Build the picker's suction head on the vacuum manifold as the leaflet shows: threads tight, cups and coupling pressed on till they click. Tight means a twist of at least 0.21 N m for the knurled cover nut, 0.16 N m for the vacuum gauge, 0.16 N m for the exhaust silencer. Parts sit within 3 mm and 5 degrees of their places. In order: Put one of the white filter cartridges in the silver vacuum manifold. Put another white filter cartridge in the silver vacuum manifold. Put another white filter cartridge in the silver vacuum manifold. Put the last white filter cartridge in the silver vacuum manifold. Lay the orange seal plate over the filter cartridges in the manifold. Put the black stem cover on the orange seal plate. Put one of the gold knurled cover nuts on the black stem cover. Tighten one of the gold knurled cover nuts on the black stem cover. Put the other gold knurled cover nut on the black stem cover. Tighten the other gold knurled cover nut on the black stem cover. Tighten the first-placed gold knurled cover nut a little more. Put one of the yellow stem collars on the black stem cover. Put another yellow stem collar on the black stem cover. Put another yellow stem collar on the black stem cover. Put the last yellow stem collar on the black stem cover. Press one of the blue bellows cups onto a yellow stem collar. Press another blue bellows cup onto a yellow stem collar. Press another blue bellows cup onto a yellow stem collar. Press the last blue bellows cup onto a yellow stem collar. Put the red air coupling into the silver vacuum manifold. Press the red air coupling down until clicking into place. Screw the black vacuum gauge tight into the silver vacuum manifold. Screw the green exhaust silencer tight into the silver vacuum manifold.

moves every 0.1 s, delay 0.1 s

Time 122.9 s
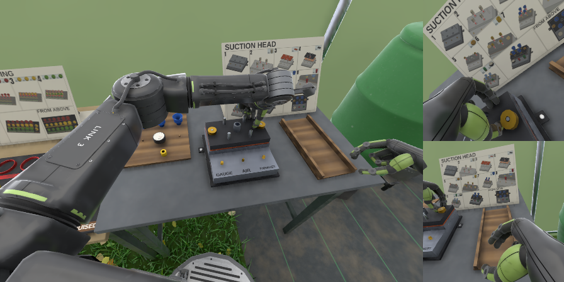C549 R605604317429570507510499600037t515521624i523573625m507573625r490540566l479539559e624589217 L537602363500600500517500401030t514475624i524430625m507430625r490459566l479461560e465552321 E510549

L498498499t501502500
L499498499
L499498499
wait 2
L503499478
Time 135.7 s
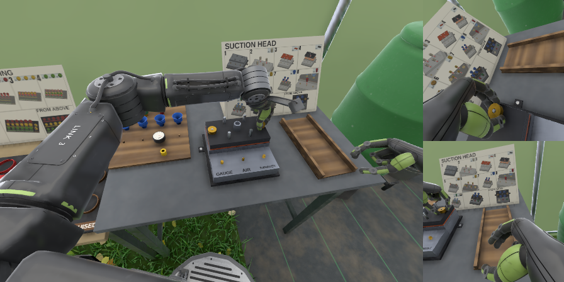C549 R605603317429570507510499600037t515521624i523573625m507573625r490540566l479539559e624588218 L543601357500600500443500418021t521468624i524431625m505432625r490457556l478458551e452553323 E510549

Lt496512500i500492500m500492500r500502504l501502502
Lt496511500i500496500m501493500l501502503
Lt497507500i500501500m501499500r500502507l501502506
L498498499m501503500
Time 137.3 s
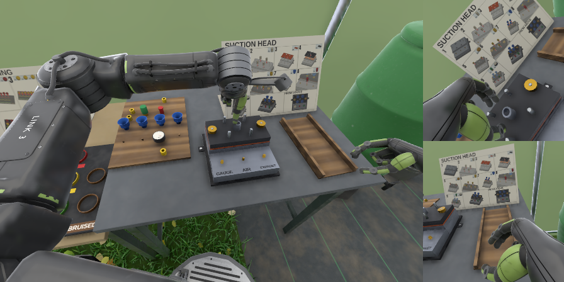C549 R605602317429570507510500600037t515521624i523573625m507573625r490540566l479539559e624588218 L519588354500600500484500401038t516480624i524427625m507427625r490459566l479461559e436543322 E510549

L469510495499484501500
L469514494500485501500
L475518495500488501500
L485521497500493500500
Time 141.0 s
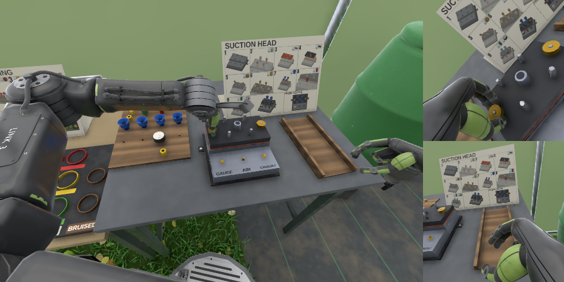C549 R605602317429570507510499600037t515521624i523573625m507573625r490540566l479539559e624588218 L501601351500600500486500401018t522470624i523435625m504437624r490459557l479459552e421550319 E510549

L499497499500506500500t492464482m501514493r499499499l500499499
L500497498500505500500
L499499499500499500500
Lt489464483i496520492m500515493r500499499
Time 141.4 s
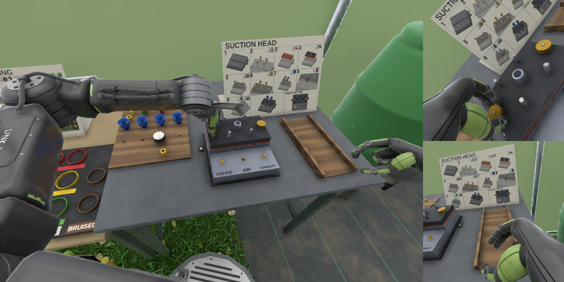C549 R606602317429570507510499600037t515521624i523573625m507573625r490540566l479539559e625588217 L501601351500600500479500402018t523469624i525436625m506437625r490458556l478458551e418551318 E510549

hold
hold
hold
L498497499500507500500t489464483i496519493
L498496498501513500500
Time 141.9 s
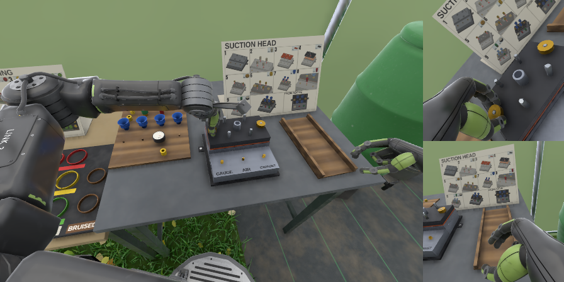C549 R605602317429570507510499600037t515521624i523573625m507573625r490540566l479539559e624588218 L501601351500600500482500402018t522469624i525436625m505437625r490457556l478458551e419551319 E510549

L498496498501515499500t488465483
L497495499500514499500
L497495499500513500500
L497496499500512500500
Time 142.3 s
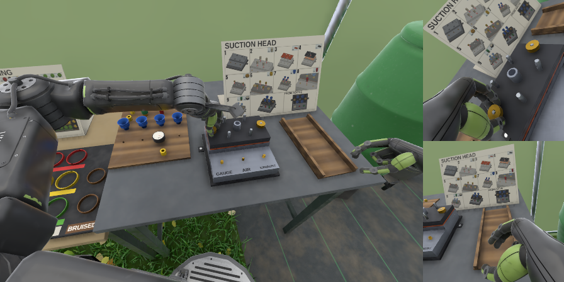C549 R605602317429570507510499600037t515521624i523573625m507573625r490540566l479539559e624588217 L501601351500600500463500407019t519469624i525435625m505435625r490457556l478458551e415551317 E510549

L498496499500508499500
L499496499t499468485i496522491m500518491
hold
hold
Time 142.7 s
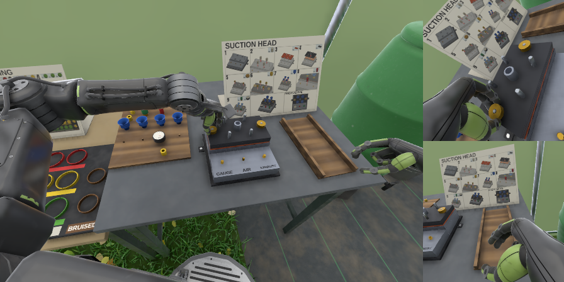C549 R605602317429570507510499600037t515521624i523573625m507573625r490540566l479539559e625588217 L501601351500600500454500411018t511468623i526434626m505435625r490457556l478458551e413552316 E510549

L499499499500500500500t500468485
hold
hold
Lt502468486i494521492
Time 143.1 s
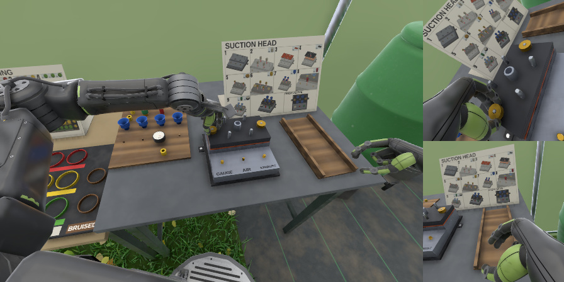C549 R605602317429570507510499600037t515521624i523573625m507573625r490540566l479539559e625588218 L501601351500600500455500411017t510468623i527435625m505435625r490457556l478458551e413552316 E510549

L499499499500500500500
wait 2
Lt504467485i495523491
Lt502476491i496516494m501513494
Lt500493498i499505499m501504499
Lt500501500i501499500m500499500
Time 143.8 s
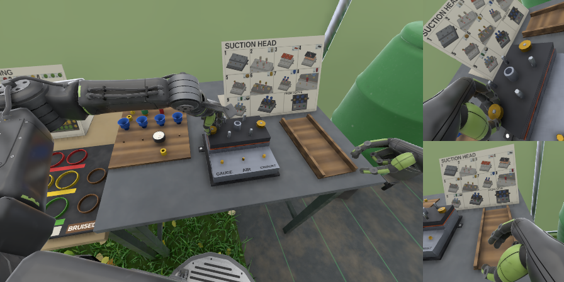C549 R605602317429570507510499600037t515521624i523573625m507573625r490540566l479539559e624588218 L501601351500600499455500411019t511469624i525434625m504435625r490457556l478458551e413552316 E510549

Lt500503500i500497500m500497500
Lt499506500i500495500m500495500r500500501
Lt502510500i499492500m501491500r500501502l500501501
Lt503508501i498494500r500502506l501502505
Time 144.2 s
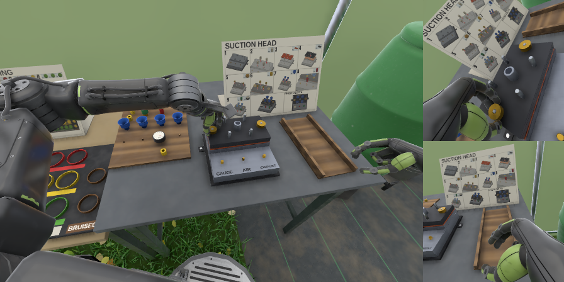C549 R605602317429570507510499600037t515521624i523573625m507573625r490540566l479539559e625588218 L501601351500600499455500411028t511474624i526430626m504431625r490457556l478458551e413552316 E510549

Lt503504501i498499500m501498500r500501504l500501504
L499499500500499500500m501502500r500503504l501501506
L499498499501494500500t501499500i500502500r500502504
L500497499501488500500t501499500l501501503
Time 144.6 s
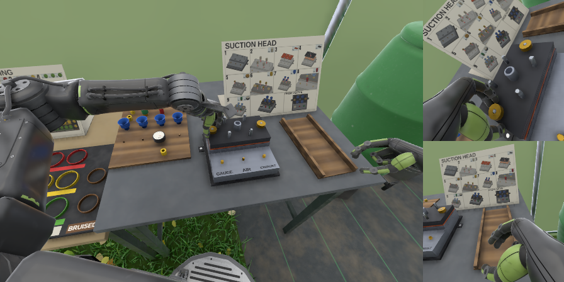C549 R606602317429570507510499600037t515521624i523573625m507573625r490540566l479539559e625588218 L501601351500600499456500410038t514480625i524427626m506427625r490460562l479460557e413552316 E510549

L500497499500484500500
L500499500500483500500r500499501l500500501
L499500500500483500500r500499501
L499500499500484500500r500499501
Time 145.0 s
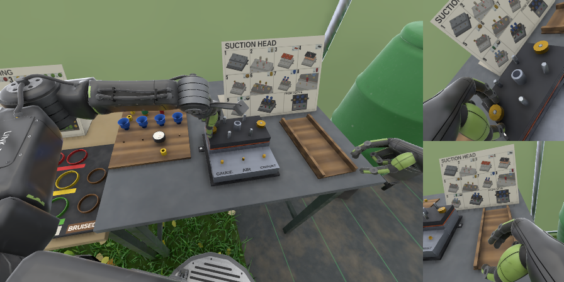C549 R606602317429570507510499600037t515521624i523573625m507573625r490540566l479539559e624588218 L502601351500600500479500402036t514479625i524427626m506428625r490460565l479461559e418552318 E510549

L499499499500484500500
L500500499500483500500r500500501e517498506
L500500499500483500500
L499500500501485501500
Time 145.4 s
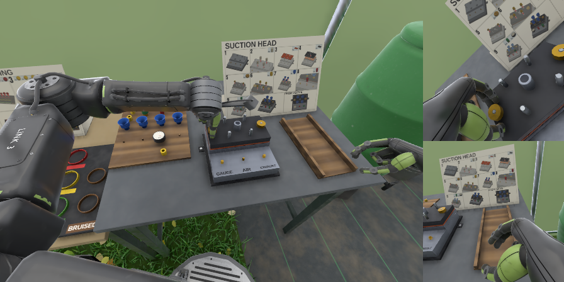C549 R605602317429570507510499600037t515521624i523573625m507573625r490540566l479539559e625588218 L502601351501600500504500400036t514479625i524427626m506428625r490460566l479461560e424552320 E510549

L499500499500491501500
L499499499500497500500
hold
hold
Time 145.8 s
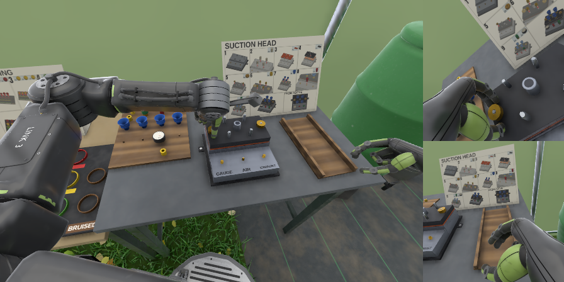C549 R605602317429570507510499600037t515521624i523573625m507573625r490540566l479539559e624588218 L502601351500600500516500401036t514479625i524427626m506428625r490460566l479461560e428552321 E510549

Lt501494500i500506500m500505500
hold
Lt500495500i500506500m500505500
Lt500495500i500506500m500501500
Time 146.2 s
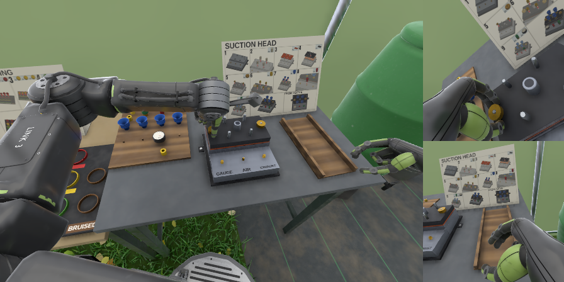C549 R605602317429570507510499600037t515521624i523573625m507573625r490540566l479539559e624588218 L502601351500600500515500401027t515474625i524432626m506431626r490460566l479461560e428552321 E510549

Lt500495500i500501500
Lt500500499i500503499m500501499
Lt501485495i498510497m500509497r500500498l500500499
Lt503472489i497518494m500516494r500500497l500500497
L499499499500501500500t504463483i497522492m499520491r500500497l501500497
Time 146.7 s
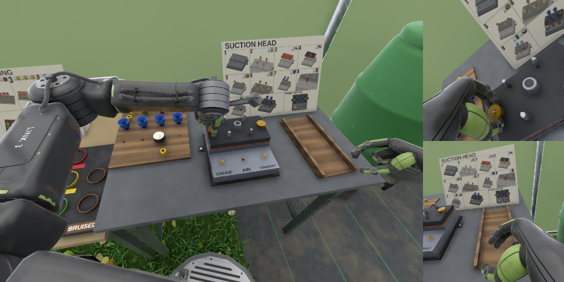C549 R605602317429570507510499600037t515521624i523573625m507573625r490540566l479539559e624588218 L502601351500600500515500401021t515470624i524435626m506433625r490460565l478461559e428552321 E510549

L499499499500505500500r500500497
L499499498500510500500r500500497l501499498
L498498499500512500500i496519493m500518492r500500497l501500498
L499498499500512500500r500500497l500500498
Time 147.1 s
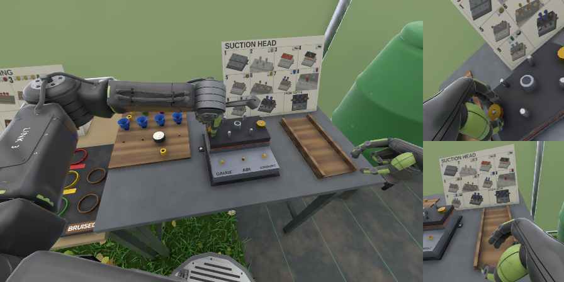C549 R605602317429570507510499600037t515521624i523573625m507573625r490540566l479539559e624588218 L502601351500600500505500400019t517469624i525437625m505434625r490460561l479460556e426552321 E510549

L499498499500511499500r500499497l500500498
L499497499500511499500
L499497499500512500500t499465483r500499498l500499498
L499497498500512500500e491497498
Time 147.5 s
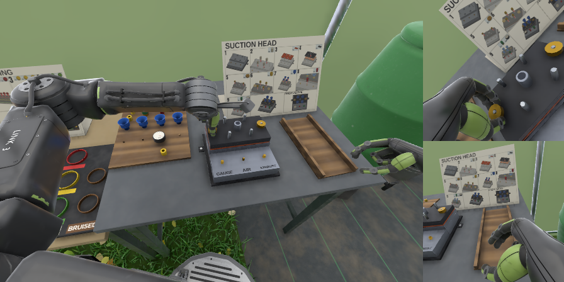C549 R606602317429570507510499600037t515521624i523573625m507573625r490540566l479539559e625588218 L502601351500600500489500401018t520469624i525436626m505436625r490459558l479460553e421552319 E510549

L499497498500512500500
L499496498500511499500t496465484i496521492m501515493r500499499l500499499
L500496498500509499500
L500496498500507500500t493466484r499499499l500499499
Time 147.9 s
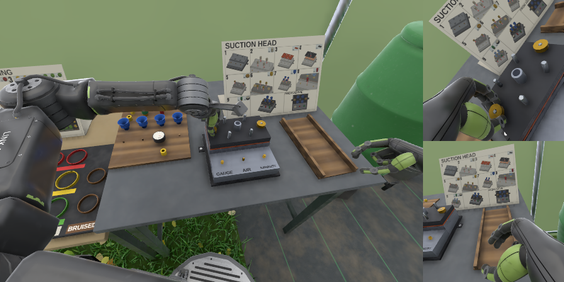C549 R606602317429570507510499600037t515521624i523573625m507573625r490540566l479539559e625588217 L501601351500600500473500404018t523468624i525435626m506437624r490459557l478459552e417552317 E510549

L500496498500505500500
L500496498500504499500t491466483i496522491r499498499
L500496498500505499500
L499499499500499500500t490466484m499514494r500499500
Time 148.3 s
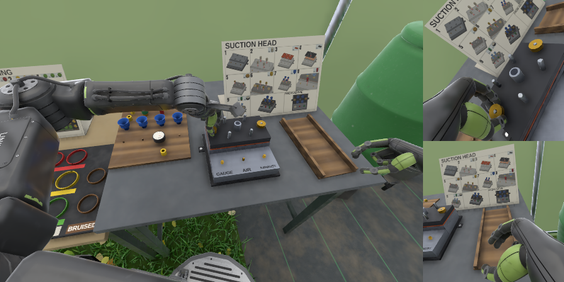C549 R606602317429570507510499600037t515521624i523573625m507573625r490540566l479539559e625588217 L501601351500600500467500405018t523469624i525435626m506436624r490457556l478458551e416552317 E510549

hold
Lt489466483i496521492
hold
hold
L498497499500507500500t489466483m501515493
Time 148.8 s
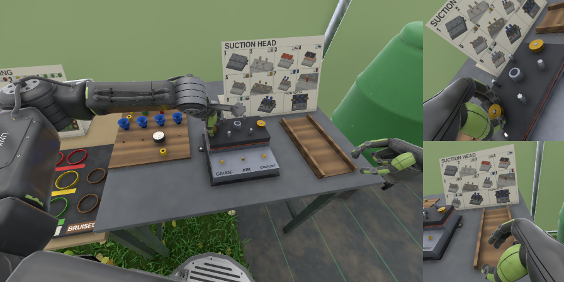C549 R605602317429570507510499600037t515521624i523573625m507573625r490540566l479539559e624588218 L501601351500600500470500405018t521469624i524435626m505436625r490457556l478458551e416552317 E510549

L499495498500513500500
L499495498500515500500
L499495498500515499500
L499495498500514499500
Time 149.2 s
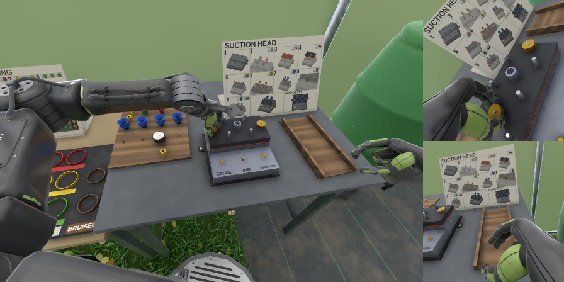C549 R605602317429570507510499600037t515521624i523573625m507573625r490540566l479539559e624588217 L501601351499600500457499410018t521469624i524435626m505436625r490457556l478458551e413552316 E510549

L499495498500512500500
L499495498501508500500
L499499499500498500500
hold
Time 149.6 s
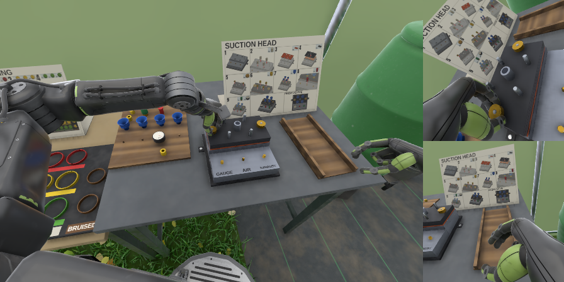C549 R605602317429570507510499600037t515521624i523573625m507573625r490540566l479539559e624588217 L501601351499600500444500417018t521469624i524435626m505436625r490457556l478458551e411553315 E510549

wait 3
Lt493476491i498514496m500510496
Lt497494498i500503499m500502499
Lt500501500i500499500m500499500
Lt499503500i500497500m500496500
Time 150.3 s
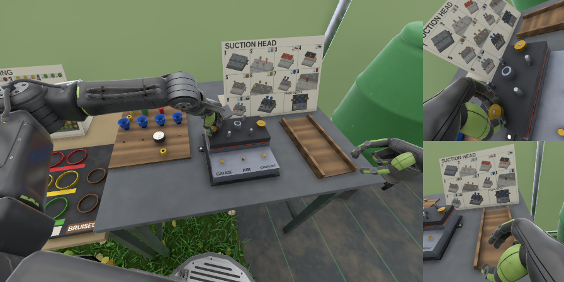C549 R605602317429570507510499600037t515521624i523573625m507573625r490540566l479539559e624588218 L501601351499600500448499415019t521469624i524434626m505436625r490457556l478458551e412553316 E510549

Lt498507500i500494500m500494500r500501501l500500501
Lt495510500i499493499m501491500r500502503l501502503
Lt495507500i499496499m501495500r500503504l501503504
Lt496503500i500499500m501499500r500501506l500501503
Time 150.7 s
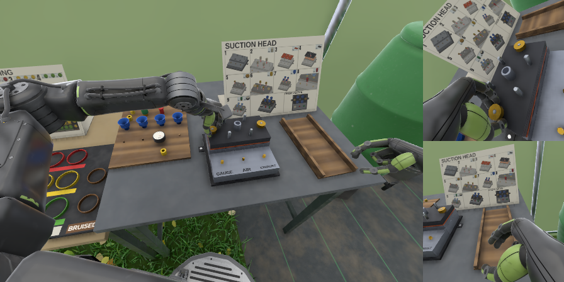C549 R606602317429570507510499600037t515521624i523573625m507573625r490540566l479539559e625588218 L501601351499600500447499415033t520476624i524428626m505429625r490458557l478459552e412553316 E510549

L499496499i500501500r500501505l500500502
L498487499r500501503l500500502
L499477499t499499500r500500502
L499471499r500500502l500500502
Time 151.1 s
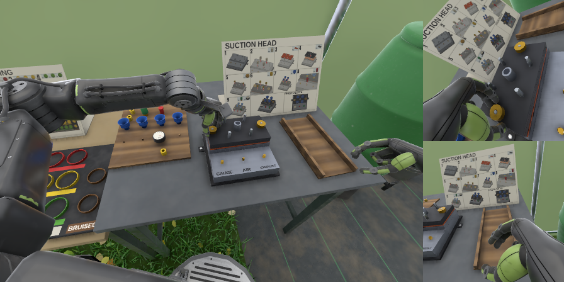C549 R606602317429570507510499600037t515521624i523573625m507573625r490540566l479539559e625588218 L501599351499600499447499415037t516479624i524427625m506427625r490460563l478460556e412552315 E510549

L499473499
L499484500r500500502l501500502
L499494500
hold
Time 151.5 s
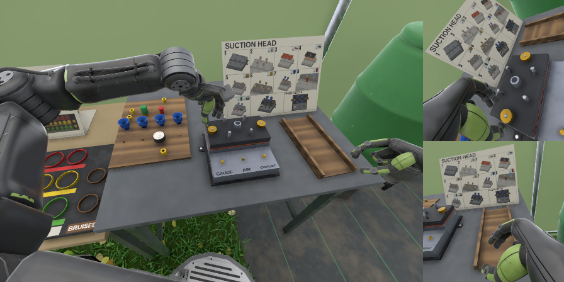C549 R606602317429570507510499600037t515521624i523573625m507573625r490540566l479539559e625588218 L501589351499600500447499415036t515478624i524427625m506428625r490460566l478460558e412548316 E510549

Ll500501501
hold
Lt499505502i499493502m499506497
Lt500516502i497482502m499518485
Lt500526500i494473499m499527466
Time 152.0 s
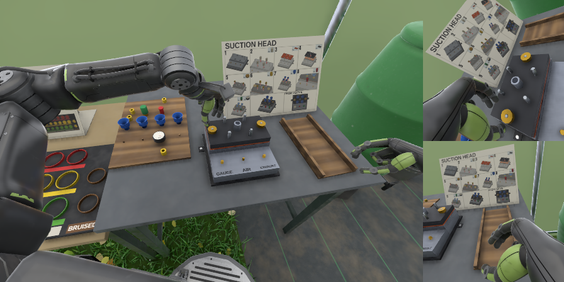C549 R606602317429570507510499600037t515521624i523573625m507573625r490540566l479539559e625588218 L501588351499600500447499415039t515482625i523423627m506432623r490460566l478461560e412547316 E510549

Lt500527498i493477497m500521460
Lt500518497i495485497m501508472
Lm501500485
Lm501500492
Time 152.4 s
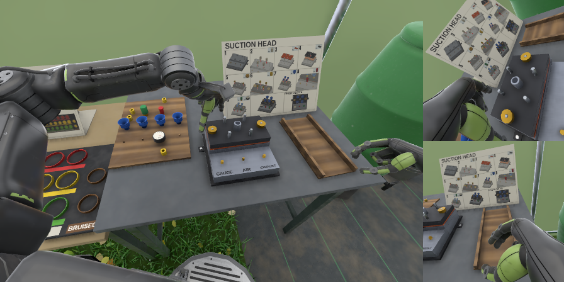C549 R606602317429570507510499600037t515521624i523573625m507573625r490540566l479539559e625588218 L501589351499600500447499415070t515511624i516395624m506456580r490460566l478461560e412547316 E510549

hold
Lt500501500m500501498
hold
hold
hold
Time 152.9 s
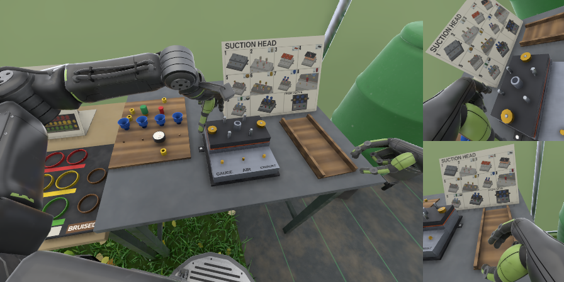C549 R606602317429570507510499600037t515521624i523573625m507573625r490540566l479539559e625588218 L501589351499600499447499415071t515512623i516396624m506456574r490460566l478461560e412547316 E510549

L490503497t500492501i499508501
L480508496500499499500t500487501i499512501
L470512495t500486501i499511500e473506485
L464515493500499500500i500506499e470504481
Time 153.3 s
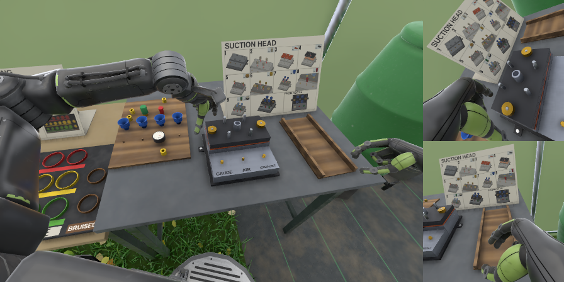C549 R605602317429570507510499600037t515521624i523573625m507573625r490540566l479539559e624588218 L496591350500600500448500415057t515504624i515407627m506456574r490460566l478461560e408549314 E510549

L460517492500498500500i500508499
L458518491t500497498i500511500
L457518492500498500500t500491500i500512500
L457519492500498500500t500488500i500512500
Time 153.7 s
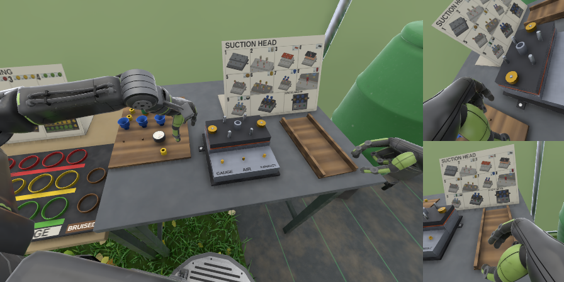C549 R606602317429570507510499600037t515521624i523573625m507573625r490540566l479539559e625588218 L478598347500600500450500414042t515495624i515418625m506456574r490460566l478461560e394551303 E510549

L460517492t500489500i500512500
L465514493500499500500t500490500i500506500
L473511495t500491500i500504500
L480508496t500499499i500505499
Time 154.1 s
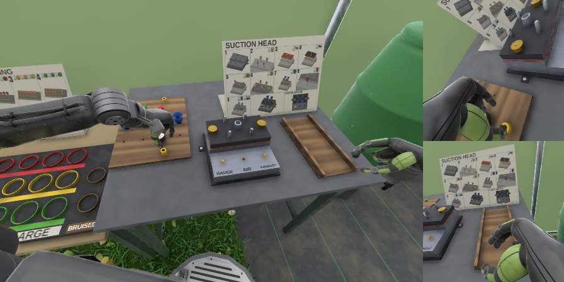C549 R606602317429570507510499600037t515521624i523573625m507573625r490540566l479539559e625588218 L462606345500600500452500412023t515481625i515430626m506457574r490460566l478461560e382554290 E510549

L489504497t501488497i502517496m500500498r500499498l501499498
L497501499t500497499i500504499m500500501r500500499l501500500
Lt501485497i502511497m500500499r500500498l500500499
Lt500502502i499491502m500500501r500500501l500500501
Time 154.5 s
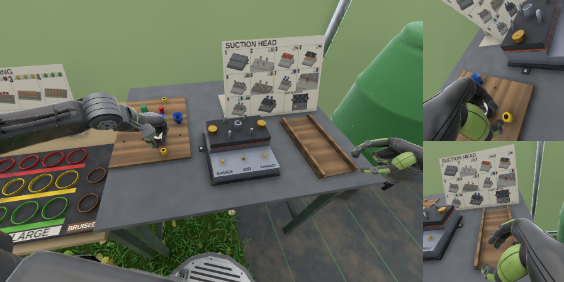C549 R606602317429570507510499600037t515521624i523573625m507573625r490540566l479539559e625588218 L458608344500600500451500413010t515473623i516440624m506457574r490460565l479461559e379555285 E510549

hold
hold
L500510499
L500520498
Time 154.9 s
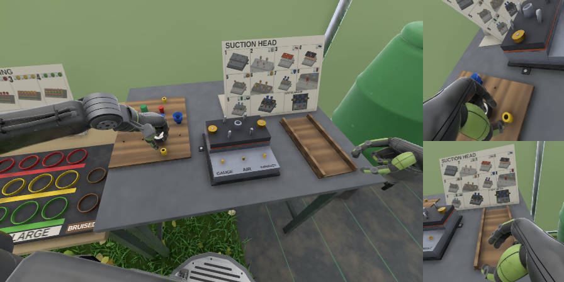C549 R606602317429570507510499600037t515521624i523573625m507573625r490540566l479539559e625588218 L458608344500600500452500412015t515474625i515433625m506457574r490460566l479461559e379555285 E510549

L500521499
L500517499e500501501
L500513499
L500509499
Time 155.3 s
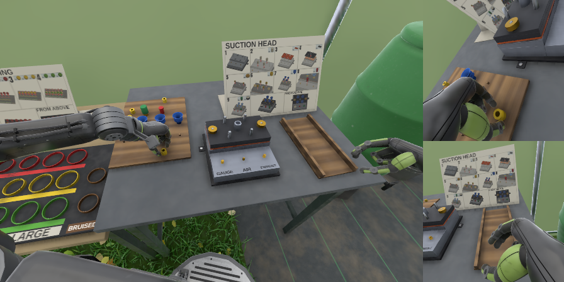C549 R606602317429570507510499600037t515521624i523573625m507573625r490540566l479539559e625589218 L458618344500600500452500412015t515475625i515432625m506457574r490460566l479461559e379557286 E510549

L499505499
hold
hold
Lt500493499i500504500
hold
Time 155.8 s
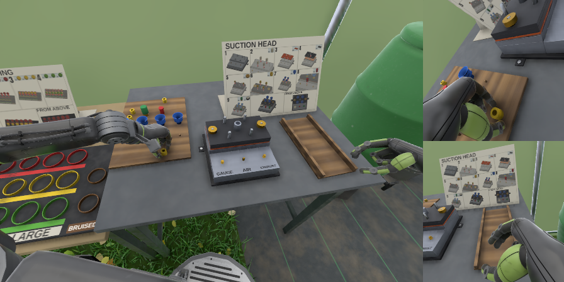C549 R606602317429570507510499600037t515521624i523573625m507573625r490540566l479539559e625588218 L458620344500600500452500412015t515475625i515432625m506457574r490460566l479461559e380558286 E510549

Lt500494500i500504500
Lt500497500i500504500
Lt499497500i500505500
Lt500499499i500502499
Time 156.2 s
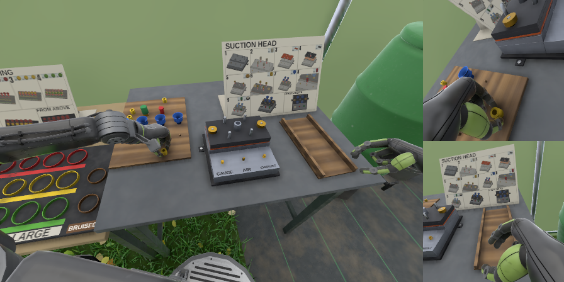C549 R606602317429570507510499600037t515521624i523573625m507573625r490540566l479539559e625588218 L458620344500600500452500412007t515468624i515436626m506457574r490460566l479461559e380558286 E510549

Lt501492498i501507498m500500499r500500498l500500499
Lt502486496i502512496m500500497r500500497l501500497
L500498499t502484495i502514495r500500497
L502490500i503514495m500500497r500500497l501499497
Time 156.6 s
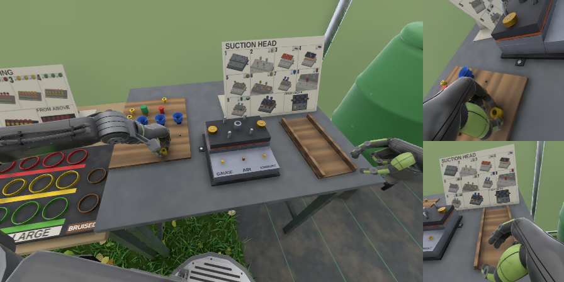C549 R606602317429570507510499600037t515521624i523573625m507573625r490540566l479539559e625588218 L458620344500600500452500412005t515467624i515438625m506456573r490460565l479461558e380558286 E510549

L505480502m500500497r500500497
L515472505i502514495m500500497r500500497l500500498
L526468508m500500497r500500497l500500498
L534468512
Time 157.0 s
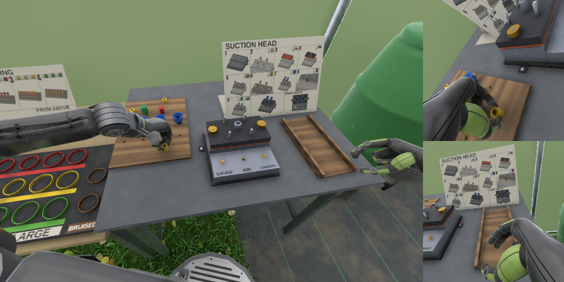C549 R606602317429570507510499600037t515521624i523573625m507573625r490540566l479539559e625589218 L462612345500600500452500412004t515466624i516439625m506456569r490460561l479460555e381556289 E510549

L539469514m500500497r500499497l500499498
L542470514e534488536
L543472514m500500497l500499498e537485533
L544474515r500499498
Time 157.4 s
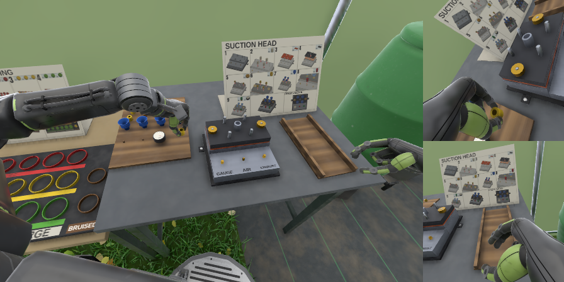C549 R606602317429570507510499600037t515521624i523573625m507573625r490540566l479539559e625588218 L478599350500600500452500413004t515466624i515439625m507456566r490459558l479459552e393552303 E510549

L545477515
L546480515m500499499r499499499
L545484515
L539493513
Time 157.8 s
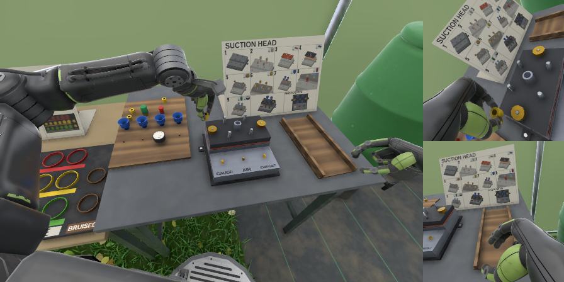C549 R606602317429570507510499600037t515521624i523573625m507573625r490540566l479539559e625588218 L499589357500600499452499413004t515466624i515439625m507456564r490458556l478459551e412547315 E510549

L530501510
L516509505
L505512502
L499508500501499499500
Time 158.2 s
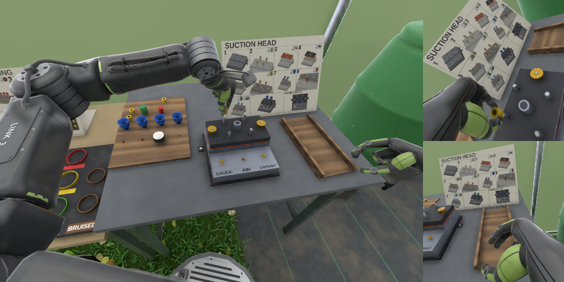C549 R605602317429570507510499600037t515521624i523573625m507573625r490540566l479539559e624588218 L512589362500600499451499413004t515466624i515439625m507455563r490458556l478459551e425547320 E510549

hold
hold
hold
L499500500e500498500
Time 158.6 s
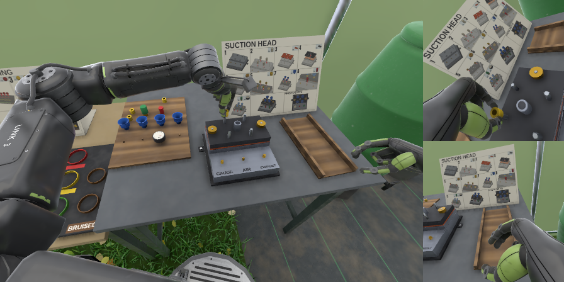C549 R605602317429570507510499600037t515521624i523573625m507573625r490540566l479539559e625588218 L513591362500600500452500412004t515466624i515439625m507455563r490458556l478459551e425549321 E510549

L498502500e500499500
L497503500e500500500
L498504500
L499503500t503485495r500499500
